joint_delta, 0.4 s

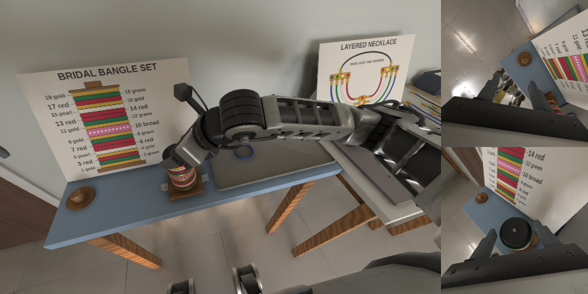R joints 66 33 -74 128 -131 67 37, 390 36 151, 40 58 -71, 83 -57 0, 78. L joints 127 78 -111 115 -77 100 -98, 357 354 227, 0 0 -100, 70 -71 0, 60. Torso joints 381. Base. Head -11 48. Camera 117 -16 452, 65 -13 -75, -20 -98 0

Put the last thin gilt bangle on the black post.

R493529504530502499501501 L500500500501500500501500 B500500500
